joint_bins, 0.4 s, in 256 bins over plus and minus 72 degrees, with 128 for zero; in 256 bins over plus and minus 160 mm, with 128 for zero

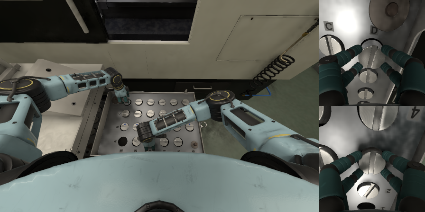R joints 59 3 -113 102 53 -76 -76, 226 57 41, 0 0 -100, -99 -10 0, 32, tips 19 -24 131, 19 25 131, -19 25 131, -19 -24 131. L joints 73 41 -104 80 81 -63 -131, 502 235 71, 0 0 -100, 99 11 0, 31, tips 19 23 131, 19 -24 131, -19 -25 131, -19 25 131. Torso joints 688. Base. Head 0 62. Camera 118 2 698, 47 0 -88, 0 -100 0

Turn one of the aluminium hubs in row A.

128 128 128 128 128 128 128 39 128 128 128 128 128 128 128 128 128 128 128 128 123 124 128 120 128 132 132 37 128 128 128 128 128 128 128 128 128 128 128 128 128 128 128 128 128 128
